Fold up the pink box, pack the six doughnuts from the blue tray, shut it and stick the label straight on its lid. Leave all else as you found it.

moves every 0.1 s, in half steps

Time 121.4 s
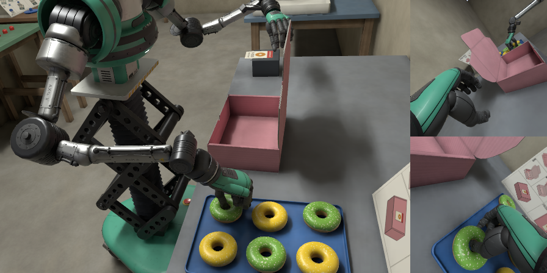C535 R503658401500600500598500519011t515529624i516565625m506544570r490540562l479540556e398606408 L552618552505587450491550586050t515486624i521421625m504421626r487420622l472418609e473615605

R500484500m500500497r500500497l501501498
R500452500i501490498m500500497r500500497l500501498
R502424504
R504410511m500500497r500501497l500500498
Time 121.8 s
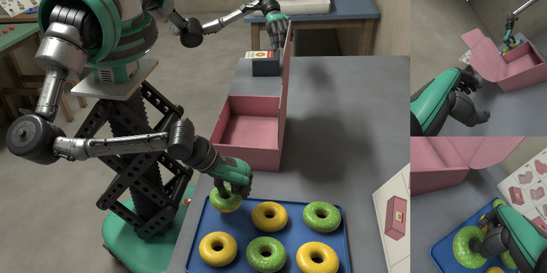C535 R503647401500600500598500519010t515529624i515565625m506544566r490540559l479541553e397603406 L552618552505587450491550586050t515486624i521421625m504421626r487420622l472418609e473615605

R508418536
R516436567500502500500m500500497l500501498
R520462595500504500500
R524482609499506502500m500501499r499501499
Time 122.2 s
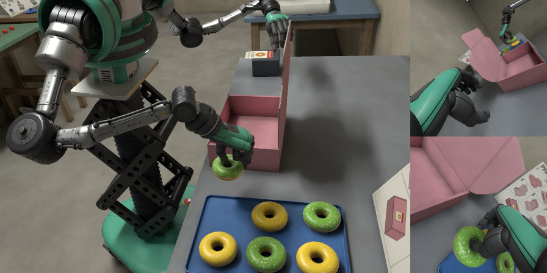C535 R506635415500600500599500517010t515529624i515564625m506544563r490541557l478542551e399601404 L552618552505587450491550586050t515486624i521421625m504421626r487420622l472418609e473615605

R526492616e543528511
R526496619501504498500
R526496619501504498500r500502499
R526496619501504498500
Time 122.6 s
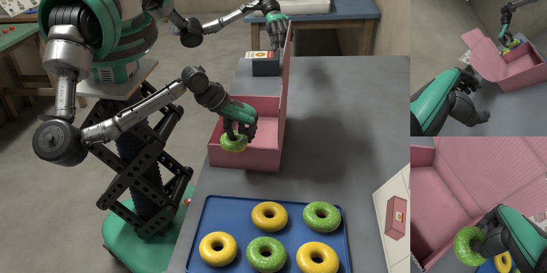C535 R512634439500600500599500514010t515530624i515564625m506544563r490543556l478542551e409607407 L552618552505587450491550586050t515486624i521421625m504421626r487420622l472418609e473615605

R527494617500504500500
R526496619502506501500
R526496619t500510498i502490497
R526496619501504498500
